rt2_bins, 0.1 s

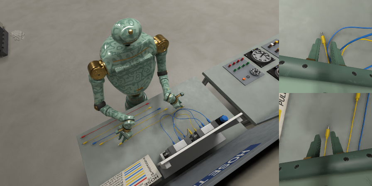R 407 -311 75, 23 -56 -79, -92 -38 0, 26. L 383 272 75, 23 57 -79, 93 -37 0, 26. Base. Camera 673 -214 1132, -47 18 -86, 46 88 -6

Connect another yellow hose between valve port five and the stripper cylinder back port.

0 128 128 126 128 128 126 196 129 128 126 128 128 131 196 128 128 128
